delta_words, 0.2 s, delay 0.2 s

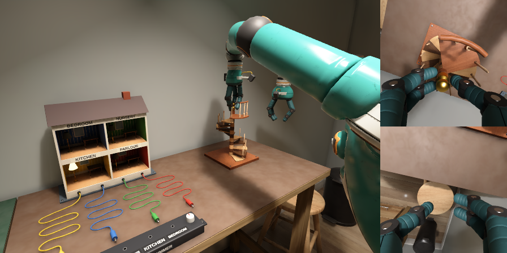R 411 245 941, 0 100 0, -76 0 65, 30, tips 0 -24 145, 12 23 146, -12 23 146. L 174 170 853, 0 100 0, -59 0 -80, 19, tips 0 18 145, 12 -17 147, -12 -17 146. Base. Camera 1183, -1 29 96, 100 2 0

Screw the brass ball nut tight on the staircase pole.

R right 0 open 1t500500500i500500500m500499500 L up 1 ccw 1 close 7t500496500i500505500m500504500 B500500500
